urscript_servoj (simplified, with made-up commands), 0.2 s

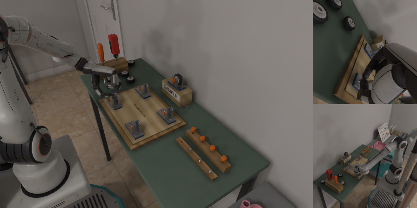R joints -55 2 126 -76 76 61, 428 224 41, 3 -45 -89, 100 -7 7, 0, tips 25 53 155, 26 77 157, 9 64 89, -15 61 79, -31 59 72. Torso joints 356. Base. Camera 185 -621 665, 39 68 -62, 85 -52 -3
servoj([-0.9672, 0.0351, 2.2030, -1.3319, 1.3194, 1.0722])
rq_move(255)
set_thumb([0.025, 0.053, 0.155])
set_index([0.026, 0.077, 0.157])
set_middle([0.009, 0.064, 0.089])
set_ring([-0.015, 0.061, 0.079])
set_little([-0.031, 0.059, 0.072])
set_torso([0.356])
set_base([0.000, 0.000, 0.0000])

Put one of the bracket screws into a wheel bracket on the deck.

servoj([-0.9678, 0.0414, 2.2062, -1.3331, 1.3125, 1.0833])
set_thumb([0.025, 0.059, 0.152])
set_index([0.027, 0.071, 0.153])
set_little([-0.030, 0.059, 0.073])
